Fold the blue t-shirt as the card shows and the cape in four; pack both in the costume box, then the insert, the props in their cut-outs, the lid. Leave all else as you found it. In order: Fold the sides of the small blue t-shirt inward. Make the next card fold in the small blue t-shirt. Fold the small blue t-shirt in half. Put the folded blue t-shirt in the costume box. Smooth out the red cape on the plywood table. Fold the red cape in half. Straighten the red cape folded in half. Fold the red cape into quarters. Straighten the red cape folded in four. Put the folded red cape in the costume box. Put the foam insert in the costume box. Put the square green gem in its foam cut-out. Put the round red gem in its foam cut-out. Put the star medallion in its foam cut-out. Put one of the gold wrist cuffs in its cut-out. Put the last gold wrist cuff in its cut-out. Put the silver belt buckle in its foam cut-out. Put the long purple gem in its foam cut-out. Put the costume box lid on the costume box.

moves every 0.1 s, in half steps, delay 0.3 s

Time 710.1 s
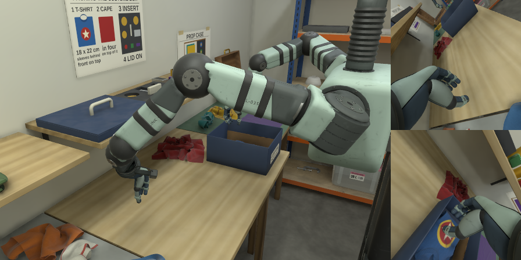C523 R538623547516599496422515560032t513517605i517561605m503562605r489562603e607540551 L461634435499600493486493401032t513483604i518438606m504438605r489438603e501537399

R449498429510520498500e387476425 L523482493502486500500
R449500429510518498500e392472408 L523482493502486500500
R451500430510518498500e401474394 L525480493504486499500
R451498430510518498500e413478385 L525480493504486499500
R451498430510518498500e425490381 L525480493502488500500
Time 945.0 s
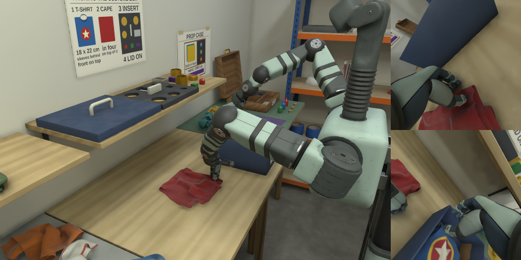C523 R532628556500600500412499548028t513519604i518560605m504560605r489560602e616547548 L522675524500600499476499403023t512479604i517444605m503441605r490444602e523582446

L502504498t500505502i500498501m500500501r500500499
Lt500500501i500502500m500501500r500504500
Lt499509502i500495501m500498501r500498500
L501506496t499511502i501494501
Lt499510502i501494501m500500501r500498500
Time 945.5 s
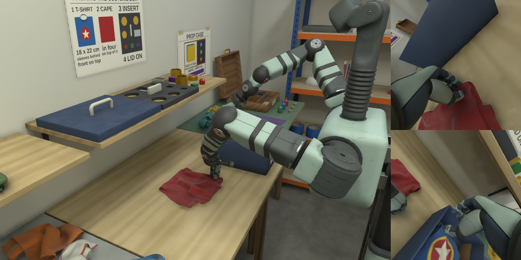C523 R532628556500600500412499548028t513519604i518560605m503560605r489560602e616547548 L522676525500600500476500403009t513469603i517449604m503446605r490446602e523582446

Lt499509502i501497501
Lt500501501i500502500m500503500r500503500
L501506494t500499500i499501500m500501500r500505500
Lt501493499i499504499m500502499
Lt502488497i499507498m500503499r500503500
L499504496t502486495i500508497m500504498r500502500
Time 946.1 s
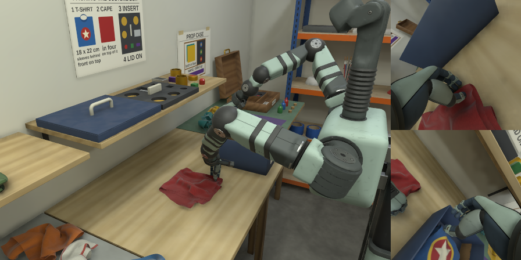C523 R532628556500600500412499548028t513519604i518560605m504560605r489560602e616547548 L522675525500600500476500403015t513474604i518446605m503446605r490446602e523582446

Lt501489496i500507498m500504499r500502500
L502502498r500502500
L502502498
L502504498i500505499m500502500r500501500
Lt501492498r500501500
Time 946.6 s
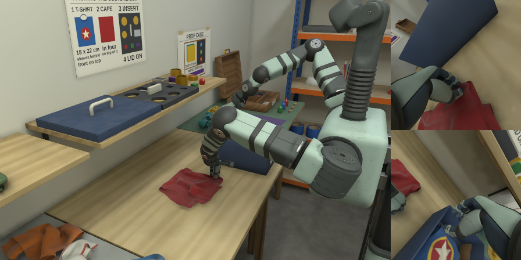C523 R532628556500600500412499548028t513519604i518560605m504560605r489560602e616547548 L522676524500600500476500403000t514464601i517452603m503451604r490452602e523582446

Lt500492497m500502499
L501506496i500505498m500502499r500502500
Lt500491496i500506498m500503499
hold
hold
Li499506498
L503504495
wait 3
R502498498500502500500 L502500498
R502500498 L502494498498502500500
R501500496500504500500 L499488496i500507498
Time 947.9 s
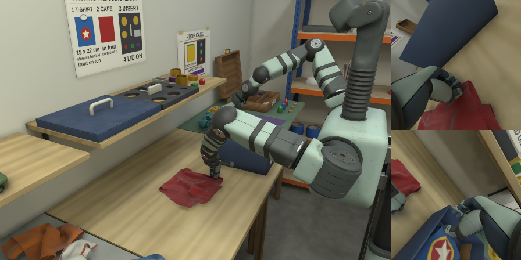C523 R532628556500600500412499548028t513519604i518560605m504560605r489560602e616547548 L522676524500600500476500403000t514463602i517452604m503453604r490455602e523582446

R503500493500506500500 L497480496r500501500
R502500491500508500500 L495474495
R502502489500508500500 L494468493502502500500
R502504487500508498500 L491464494
R501506485500514498500 L484460491500502500500
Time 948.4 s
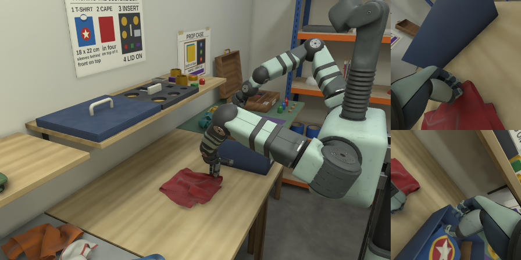C523 R532629555500600500415500552028t513519604i518560605m504560605r489560602e615547547 L521672524500600499475499403000t514463602i518452604m503453604r490455602e523580446

R501506484500518500500 L477456486500502500500
R502506479500520500500 L469454480500504500500
R501508475500520500500 L460452475
R500510471500520500500 L456454472500502500500
R500510471500520500500 L455460468500502500500
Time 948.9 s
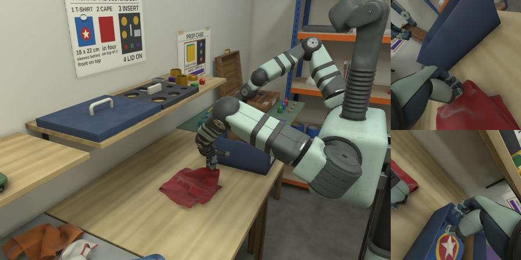C523 R532630552500600500423501564028t513519604i518560605m504560605r489560602e610545543 L516661521500600499473499404000t514463602i518452604m503453604r490456602e522573441

R498512470500520500500 L457470470
R498516468500522500500 L460480471500502500500
R495520466500522500500e451510471 L462484473500504500500
R492522463502522500500e447514470 L464488473
R492528459500524500500e443518462 L464490473500502500500
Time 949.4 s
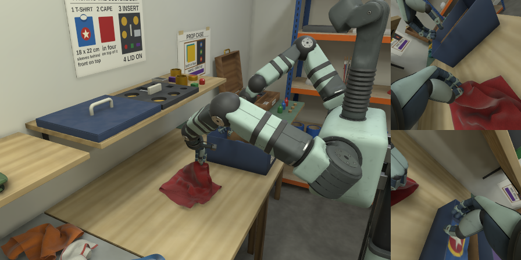C523 R532634544500600499437501577028t513519604i518560605m504560605r489560602e600544536 L504652514500600499471499404000t514463602i518452604m503454604r490456602e520569434

R492532459500524500500e443520461 L465492470
R490532461500520500500 L470492471500502500500
R490528463500518500500 L475494477
R494524469500516500500 L480496482500502500500
R493520477500512500500 L485498485
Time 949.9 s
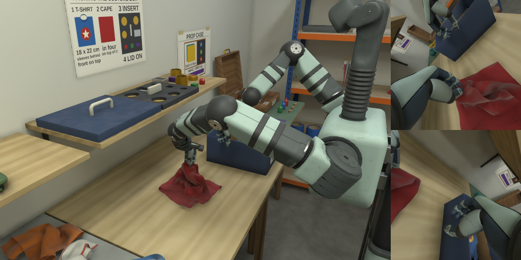C523 R529642534500600500455500589028t513519604i518560605m504560605r489560602e586548526 L494650507500600499469499405000t514463602i518452604m503454604r490456602e518570429

R497514484 L490500490
R500508490500504500500 L494498493
R501502494
hold
hold
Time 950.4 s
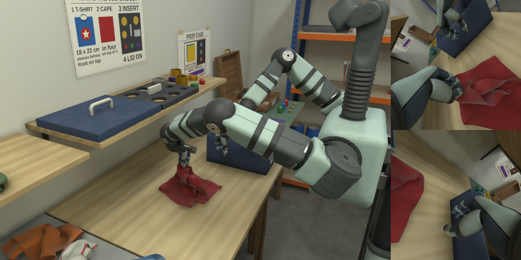C523 R527647529500600500464500593028t513519604i518560605m504560605r489560602e579552520 L489649503500600499468500405000t514463602i518452604m503454604r490456602e517571427

hold
hold
R502498502
R503498504 L504500501
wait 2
L502498500
hold
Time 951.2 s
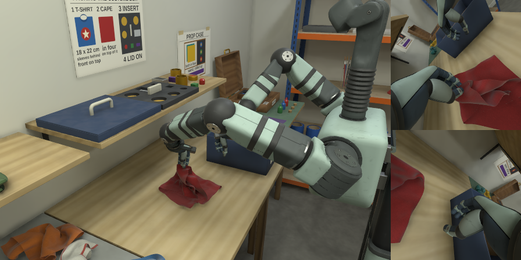C523 R527647529500600500464500593028t513519604i518560605m504560605r489560602e579553520 L489649503500600499468499405000t514463602i518452604m503454604r490456602e517571427

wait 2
R498506490500502500500t500498500i500501500m500502500r500502500
R494514481500506500500t500497500i500503500m500503500r500503500
R486526470500512500500
R480536461500516500500
R479544457500518500500
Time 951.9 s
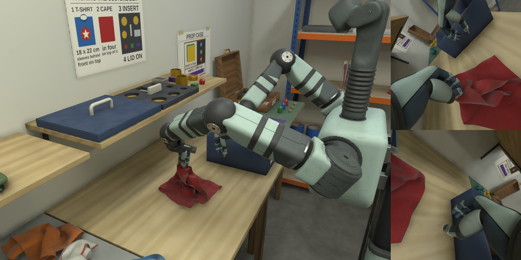C523 R526648527500600500466500594031t512518604i518561605m503561605r489562602e577554518 L489649503500600499468499405000t514463602i518452604m503454604r490456602e517571427

R482548461500518500500
R485552468500518500500
R491554475500518500500
R494556483500516500500
R495554487500512500500
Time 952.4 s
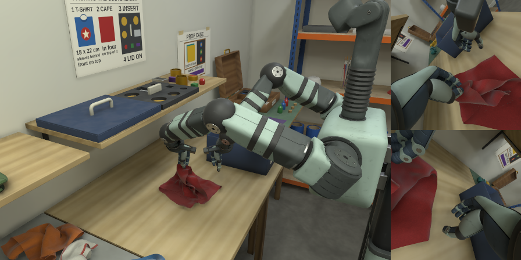C523 R520661517500600500482501598034t512516604i518563605m503563605r489563602e567567507 L489649503500600499468500405000t514463602i518452604m503454604r490456602e517571427

R498542492500508502500
R502526498498506502500
R502512500
hold
hold
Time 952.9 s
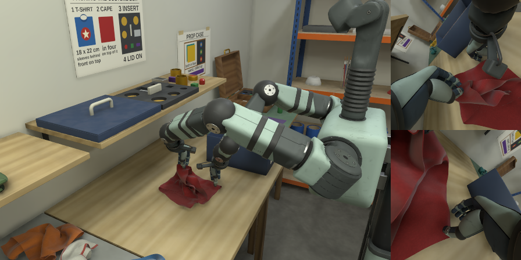C523 R518673514500600499492501600034t512516604i518563605m503563605r489563602e562578502 L489649503500600500468500405000t514463602i518452604m503454604r490456602e517571427

hold
R502500500
R502502502
R504504501
R504504499
R502504500
R502504500
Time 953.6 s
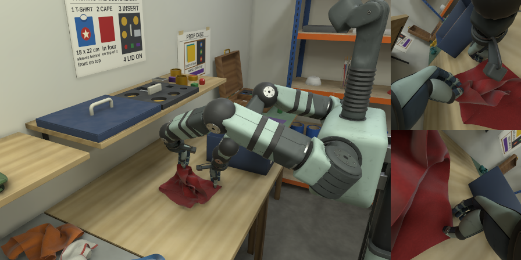C523 R518674514500600499493501600034t512516604i518563605m503563605r489563602e562579502 L489649503500600500468500405000t514463602i518452604m503454604r490456602e517571427

R504506501
hold
hold
hold
hold
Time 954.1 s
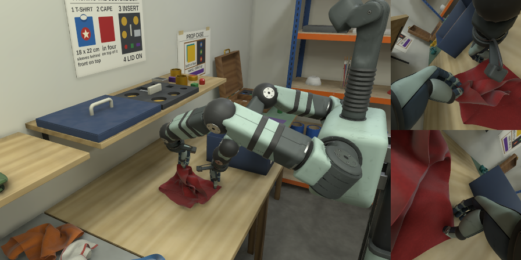C523 R518675514499600499493501600034t512516604i518562605m503563605r489563602e561580502 L489649503500600500468500405000t514463602i518452604m503454604r490456602e517571427

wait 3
R504504499
hold
Rt501502500i500499500r500497500
Rt501507500i500497500m500499500r500494500
R504506499t501511498i500494499m500497499
Rt501517496i500491498m500495499
Rt501516496i500491498m500495499r500498500
R502502502i500493499m500496499r500498500
R504502499t501506499i500495500m500496500r500497500
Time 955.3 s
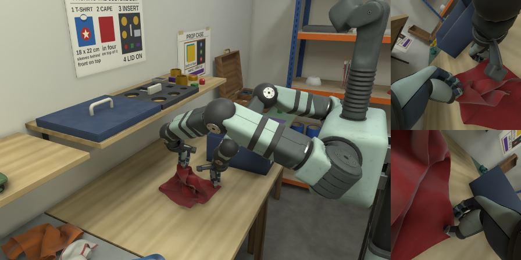C523 R518675514500600499493501600025t513522604i518559605m504561605r489558602e561580502 L489649503500600500468500405000t514463602i518452604m503454604r490456602e517571427

R504504499t500504499i500496499m500496500r500496500
Rt500502500i500497500m500497500r500496500
R504504497t500498501i500499500r500496500
Rt499495502i500501501m500499501
R504506497t499494502m500500501r500498500
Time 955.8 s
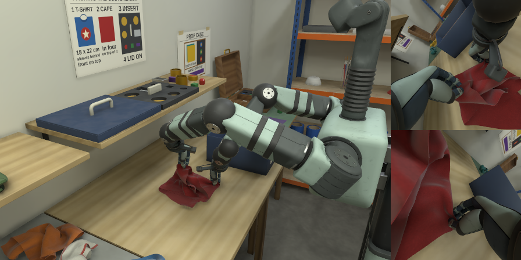C523 R518675514500600499493501600005t514536600i518551604m504555604r489554602e561580502 L489649503500600499468500405000t514463602i518452604m503454604r490456602e517571427

Rt499495502
Rt500494502i500503501m500501501r500502500
Rt499493502i500504501m500502501
Rt500500501i500501501m500500501r500499500
R504506499t501506499i500497500m500498500
Rt501511496i500494498m500497499
R504506499t501511496i499493498m500496499r500498500
R504504497
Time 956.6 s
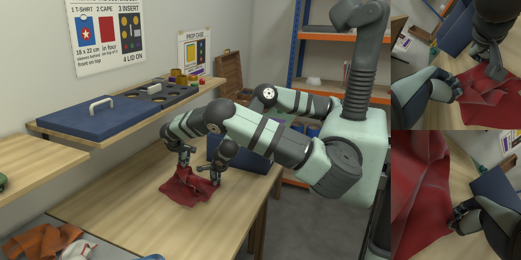C523 R518675514499600499493501600009t513531603i518551604m504554604r489552602e561580502 L489649503500600500468500405000t514463602i518452604m503454604r490456602e517571427

hold
R504506497m500497499r500499500
Rt501507497i500494498r500499500
hold
Rr500499500
R504504497
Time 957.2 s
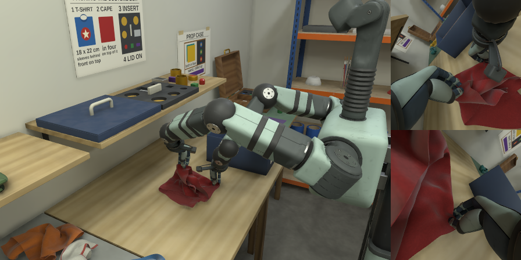C523 R518675514499600499493501600000t514537601i517549604m503551604r489547602e561580502 L489649503500600500468500405000t514463602i518452604m503454604r490456602e517571427

hold
Rm500497499
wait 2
R504504497500498498500t501508497
R504502499 L502496498
R504498499500496500500 L501494496500502500500
R506494501500492500500i500493498 L500494492
R505488503500490500500 L500492490500502500500
R505484505500488500500r500499500 L502490487500502500500
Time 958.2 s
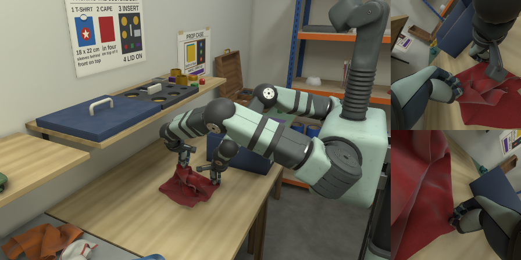C523 R518675514500600500491500600000t514537602i517549604m503551604r489547602e561580502 L489649503500600499467500406000t514463602i518452604m503454604r490456602e517570427

R505482505500486500500m500497499 L503488483500504500500
R506478507500484500500 L502486481500504500500
R506474509500482500500 L502486477500504500500
R506472509500480500500 L503484475500506500500
R506468511498476500500 L505482473500506500500
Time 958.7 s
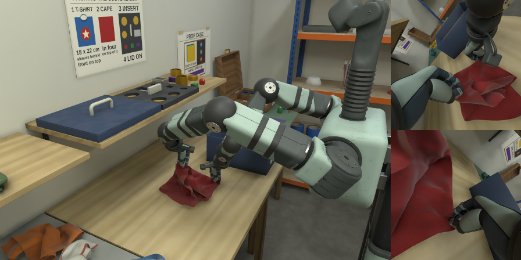C523 R519671515501600500479500598000t514537602i518549604m503550604r489546602e563574505 L489646499500600500465500406000t514463602i518452604m503454604r490456602e517568424

R506466511500474500500 L506482470500506500500
R507466513500472500500 L508480468500506500500
R507466513500472500500 L510480467500508500500
R505464515500470500500 L513480465500510500500
R506464517498468500500 L517480462500510500500
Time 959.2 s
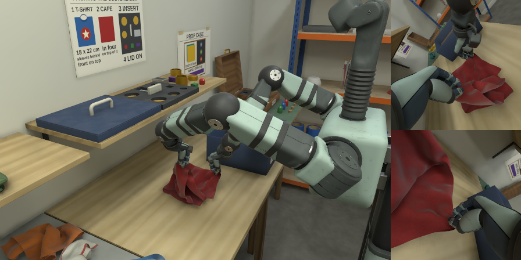C523 R520663518501600500457501590000t514537602i518549604m503550604r489546602e569564511 L489642491500600500459500409000t514463602i518452604m503454604r490456602e517564418

R508462519498468502500 L518480460500508500500
R508462519500468502500 L520480459500510500500e507484466
R506462519500468500500 L522480457500510500500
R506464517500468500500 L524480456500510500500
R506464519500468500500 L529480460500510500500
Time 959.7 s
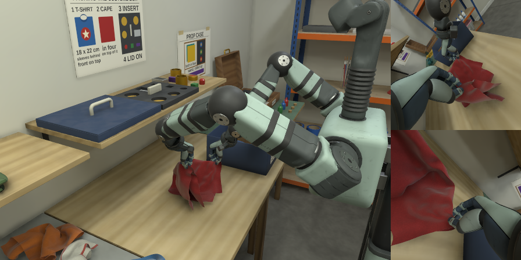C523 R521653522500600500432500574000t514537602i518549604m503550604r489546602e578554520 L493637480500600500451500413000t514463602i518452604m503454604r490456602e520558409

R506464519498468500500 L531480461500510500500
R506464517498468500500 L534480465498510500500
R506466517500468500500 L534482467498508500500
R504466518500468502500 L535482472500508500500
R503466516500468502500 L538482476500510498500
